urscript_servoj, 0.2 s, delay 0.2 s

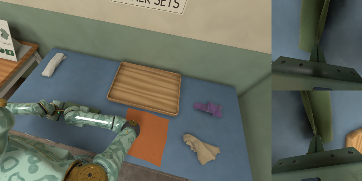R joints 62 18 -87 119 79 -127 49, 382 -21 37, 34 0 -94, 94 0 34, 2. L joints 44 40 -68 133 71 -123 29, 378 142 34, 35 -1 -94, -94 0 -35, 2. Torso joints 287. Base. Camera 136 -342 874, 53 8 -85, 24 -97 5
servoj([1.0860, 0.3059, -1.5100, 2.0801, 1.3854, -2.2146, 0.8548]) # right
rq_move(250) # right
servoj([0.7725, 0.6914, -1.1883, 2.3262, 1.2340, -2.1431, 0.5018]) # left
rq_move(250) # left
set_torso([0.287])
set_base([0.000, 0.000, 0.0000])

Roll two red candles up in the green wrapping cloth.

servoj([1.0709, 0.3043, -1.5366, 2.1032, 1.3722, -2.2326, 0.8945]) # right
rq_move(245) # right
servoj([0.7444, 0.6970, -1.2094, 2.3476, 1.1970, -2.1446, 0.5203]) # left
rq_move(255) # left
set_base([0.000, 0.000, 0.0001])
